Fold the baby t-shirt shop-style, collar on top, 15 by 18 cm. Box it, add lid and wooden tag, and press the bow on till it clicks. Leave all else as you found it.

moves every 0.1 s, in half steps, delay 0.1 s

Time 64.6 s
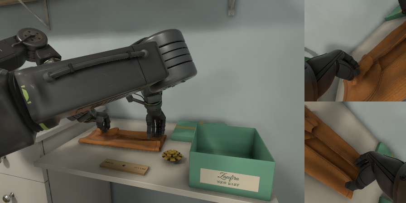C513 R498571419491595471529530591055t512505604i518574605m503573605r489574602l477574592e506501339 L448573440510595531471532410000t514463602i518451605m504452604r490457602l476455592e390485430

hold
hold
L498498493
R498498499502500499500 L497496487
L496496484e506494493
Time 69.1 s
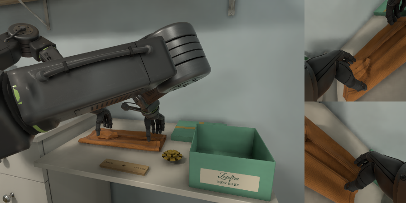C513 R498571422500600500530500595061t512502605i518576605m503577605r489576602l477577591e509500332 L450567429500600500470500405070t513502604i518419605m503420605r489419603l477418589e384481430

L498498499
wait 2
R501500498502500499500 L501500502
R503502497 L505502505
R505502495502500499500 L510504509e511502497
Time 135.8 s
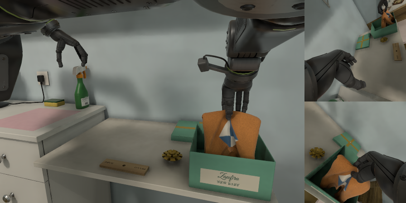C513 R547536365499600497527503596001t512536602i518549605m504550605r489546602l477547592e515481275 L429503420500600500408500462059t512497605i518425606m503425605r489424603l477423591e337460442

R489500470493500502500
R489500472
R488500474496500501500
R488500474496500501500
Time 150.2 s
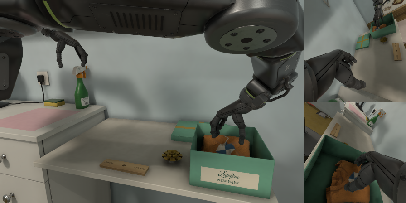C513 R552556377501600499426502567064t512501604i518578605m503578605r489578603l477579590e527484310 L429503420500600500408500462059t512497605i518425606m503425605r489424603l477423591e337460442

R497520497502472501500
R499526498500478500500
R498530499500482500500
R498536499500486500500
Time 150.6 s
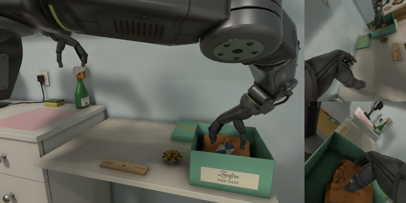C513 R552561376500600500415500553067t512500604i518579605m503579605r489580603l477579590e527488317 L429503420500600500408500462059t512497605i518425606m503425605r489424603l477423591e337460442

R498536499500490500500
R496526499
hold
hold
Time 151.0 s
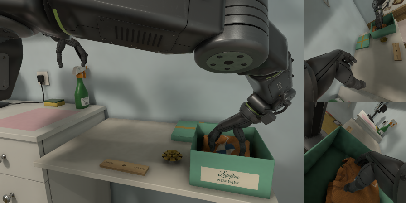C513 R552566377500600500413500549067t512500604i518579605m503579605r489580603l477579590e526491321 L429503420500600500408500462059t512497605i518425606m503425605r489424603l477423591e337460442

hold
R498502499
R498506499
R497512497
R497516497
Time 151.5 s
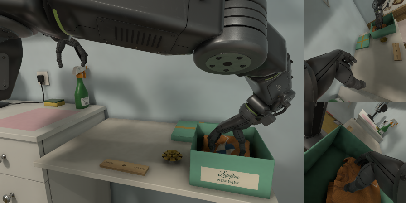C513 R552567377500600500413500549067t512500604i518579605m503579605r489580603l477579590e526492321 L429503420500600500408500462059t512497605i518425606m503425605r489424603l477423591e337460442

R497518495
R497520497
R497520497
R496522499
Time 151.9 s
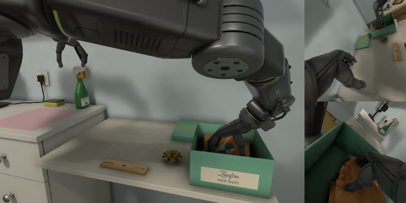C513 R552571376500600500413500549067t512500604i518579605m503579605r489580603l477579590e526494322 L429503420500600500408500462059t512497605i518425606m503425605r489424603l477423591e337460442

R498520499
R498518499
R498516499
R496514499
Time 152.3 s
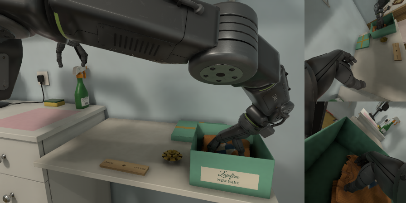C513 R552574376500600500413500550067t512500604i518579605m503579605r489580603l477579590e525496324 L429503420500600500408500462059t512497605i518425606m503425605r489424603l477423591e337460442

hold
hold
Rt501499500
hold
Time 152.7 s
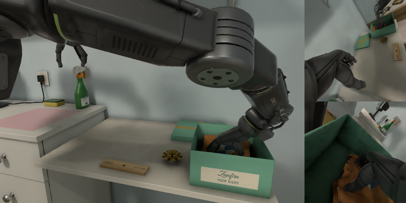C513 R552575376500600500413500550067t513499604i518580605m503579605r489580603l477579590e525497325 L429503420500600500408500462059t512497605i518425606m503425605r489424603l477423591e337460442

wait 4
R497502495i499500501m500501501l499502499
R498502493499498498500i499501501m500502501r500501499l499503499
R497502489t500499501
R495502486500496500500t500498500i500501500m500502500
R493504486500496500500
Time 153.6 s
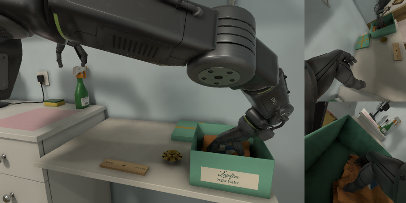C513 R552575375500600501413500549070t512498605i517581606m503581606r489580602l477581589e525497323 L429503420500600500408500462059t512497605i518425606m503425605r489424603l477423591e337460442

R492504483t500501500i501502500m501500500r501499500l500499500
R493502486498496499500t501509501i501497501m501497500r501496500l500496502
R495502486t501517501i501492501m501495500e502490501
R496502491t501516501m501494500e501494502
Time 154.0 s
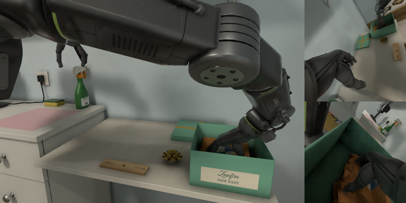C513 R551575373500600501412499547067t512501605i517581606m503581605r490578602l476579590e525496322 L429503420500600500408500462059t512497605i518425606m503425605r489424603l477423591e337460442

Rt501510500r500498500
Rt500502499i500498499m500496500r500496500l500497501
Rt500498499l500497501
Ri500499499m500496500r500495500l500495501
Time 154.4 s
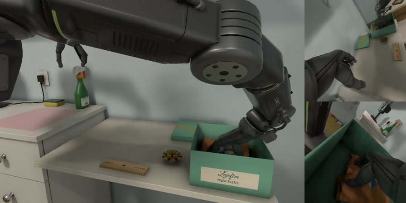C513 R551575373500600500412499547051t513512605i517575606m503577605r490575602l476576591e525495321 L429503420500600500408500462059t512497605i518425606m503425605r489424603l477423591e337460442

Ri500498500m500494501r500494500l500494500
R497500495t500498500i500499500m500496501r500496501l500497500
R496500493501498498500t500493500i500503500m500501500r499504501l500504499
R497502489501496498500t500492500m500503500r500508500l500508499
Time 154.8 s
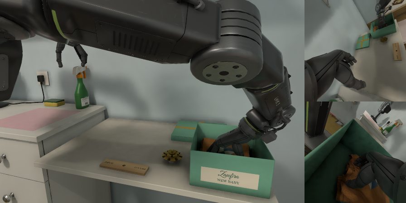C513 R551575373500600500412499547051t512510605i517573606m503574605r490569602l477570592e525495321 L429503420500600500408500462059t512497605i518425606m503425605r489424603l477423591e337460442

R495502486t500486500i500510500m500509500r500514500l501509498
R495500486498496499500t501493499i500504499m501504500r500506500l501503499
R493500486t501489499i501508499m501509500r500510499l500506497
R493500488t501491498i501507499m501507500r500508499l499506497
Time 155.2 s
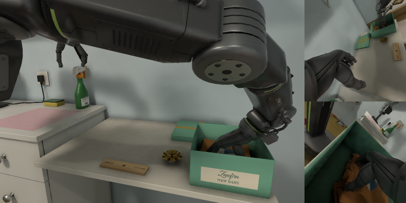C513 R550575371500600501411500545070t512498605i517581605m503581605r490580603l478578590e526495319 L429503420500600500408500462059t512497605i518425606m503425605r489424603l477423591e337460442

R493500486500496500500t501489498m501510500r500511499l499506497
R495500488t501493498m501508500r500505500l499506497
Rt501495498m501506500r500501500
Rt501500500i500499501m501502500r500497500l499503498
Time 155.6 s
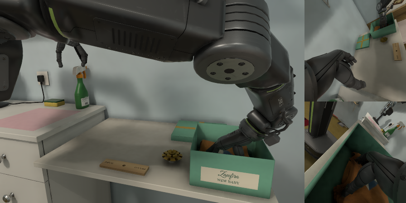C513 R550575369500600501410500543080t513488603i518588605m503589605r490591602l477582589e526494318 L429503420500600500408500462059t512497605i518425606m503425605r489424603l477423591e337460442

Rt500510503i499495502m500497501r500492500l500499501
Rt499518504i499492502m500494500
Rt500520504i499490502m500492500r500495500l500498501
Rt500511502i500494501r500497500l500498501
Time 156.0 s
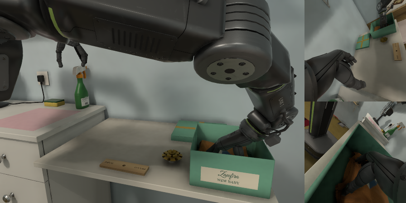C513 R549575369500600501410499543074t513498605i517581607m503588605r490583602l477583589e526494318 L429503420500600500408500462059t512497605i518425606m503425605r489424603l477423591e337460442

Rt500503501i500500499r500496500l500497501
Rt500497500
Rt500496499i500505498m500499500
Rt500494499
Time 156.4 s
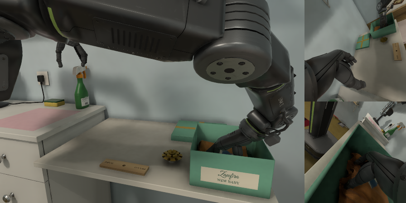C513 R549575369500600501410500543064t513503607i517576608m503583605r490579602l477580590e526494318 L429503420500600500408500462059t512497605i518425606m503425605r489424603l477423591e337460442

R499496498t500494499i501506498m500500501
R499490498t500495499
R499482498t500497499
R498474499t500499500m500499500
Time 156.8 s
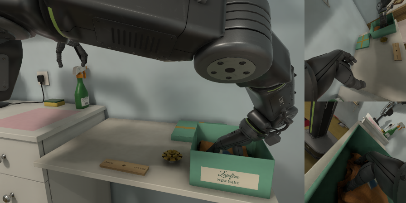C513 R550575369500600500410500543071t513497605i517578607m503584606r490579602l477580590e526494317 L429503420500600500408500462059t512497605i518425606m503425605r489424603l477423591e337460442

R498470499t500507501i500500499m500498499
R496468499500498500500t500514502i500496500m500496500
R496466499t500517502i500495500m500496500
R496466499500496500500t500494498i500510497m500498500r500499500l500500501
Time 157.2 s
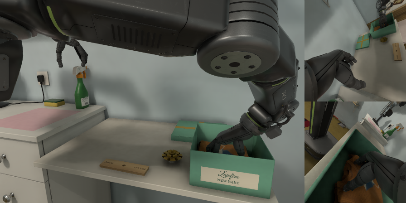C513 R550570369500600500410500543060t513505607i518574608m503581605r490579602l477580590e526491315 L429503420500600500408500462059t512497605i518425606m503425605r489424603l477423591e337460442

R497468497t500492498i500508497m500498500
R495470497500496500500i500503497m500496500r500497500l500498501
R495474497t500499499i500497498l500498501
R494478498t500502499i500500499
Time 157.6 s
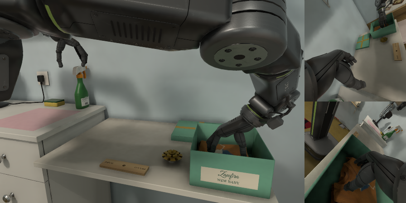C513 R549565368500600500409500541064t513500605i517577606m503577606r490577602l477578591e527489312 L429503420500600500408500462059t512497605i518425606m503425605r489424603l477423591e337460442

R496484499t500503500i500500499
Ri500498500m500499500
Rt500508500i500494500m500497499
Rt500501500i500500501m500500499
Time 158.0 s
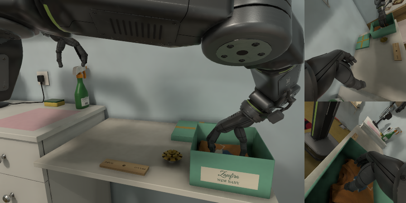C513 R549562368500600500409500540060t513502605i517576605m503575606r490576602l477578591e527488312 L429503420500600500408500462059t512497605i518425606m503425605r489424603l477423591e337460442

Ri500502500m500501500
Ri500503500
R498500501t500499500i500499500m500500501r500499500l500498501
R500504506m500499500
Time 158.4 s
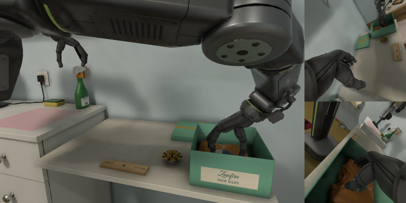C513 R549562368500600500409500540059t513504605i517576605m503575605r490576602l477578591e527488312 L429503420500600500408500462059t512497605i518425606m503425605r489424603l477423591e337460442

R503510511i500501500r500496500l500496501
R505514514t500505500i500498500m500499500
R504516516t500501500i500499500m500498500
R505520514t500503500i500496500m500495500r500496500l500497500
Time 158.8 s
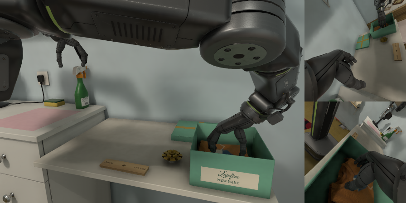C513 R550564370500600500409500540056t513506605i517574606m503574605r490572602l477573592e527490315 L429503420500600500408500462059t512497605i518425606m503425605r489424603l477423591e337460442

R503524511t500503500i500496500m500495500r500496500l500497500
R500526506m500495500
R499526504t500503500i500496500r500498500l500498500e497508526
R498526501t500499500i500500499m500499500e498510524
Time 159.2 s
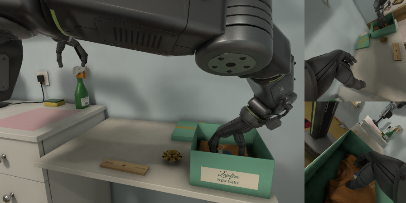C513 R551568372500600500409500540049t513508605i517570606m503569605r490569602l477570592e526492319 L429503420500600500408500462059t512497605i518425606m503425605r489424603l477423591e337460442

R499522502t500505500i500497500m500498500r500499500e496510522
R498520499t500501500e496518514
R498514499t500503499r500496500l500497500e497512512
Rt500510498i500494499m500496499r500493500l500494500
